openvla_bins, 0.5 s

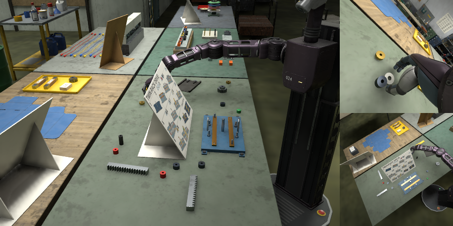R -100 -100 1724, 2 89 46, -99 -5 13, 46, tips 13 10 104, 20 69 105, 6 68 105, -9 34 56, -18 33 50. Base. Camera 739, -2 -89 -46

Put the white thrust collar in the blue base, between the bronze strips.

129 140 134 128 128 128 88 128 135 128 128 120 128 128 120 128 128 128 128 128 128 128 128 128 128
